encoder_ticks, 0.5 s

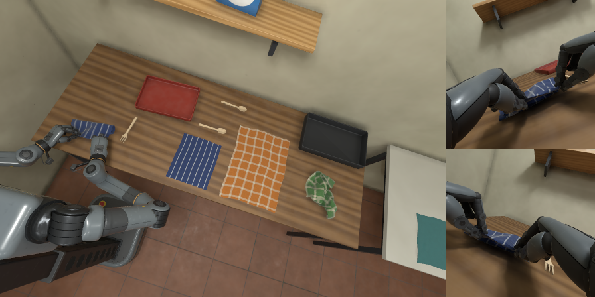R joints 19 50 -77 118 -50 -52 118, 439 3 47, 45 42 -79, 86 4 51, 0, tips 16 40 124, 24 50 125, 6 48 125, -14 43 56. L joints 12 70 -70 122 -61 -44 135, 438 112 49, 49 -38 -79, -84 2 -54, 0, tips 16 -38 125, 24 -50 125, 6 -48 125, -14 -43 56. Torso joints 706. Base. Camera 160 -585 1146, 35 -2 -94, 24 -96 11
2265,2614,1169,3388,1479,1453,3394,0,16,40,124,24,50,125,6,48,125,-14,43,56,2182,2850,1248,3437,1359,1544,3587,0,16,-38,125,24,-50,125,6,-48,125,-14,-43,56,706,0,0,2048

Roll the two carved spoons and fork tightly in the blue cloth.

2247,2586,1161,3326,1378,1445,3445,0,18,59,118,23,41,121,6,40,121,-13,43,56,2168,2808,1242,3378,1268,1519,3619,0,19,-61,117,23,-40,121,6,-40,120,-13,-43,56,706,0,0,2048
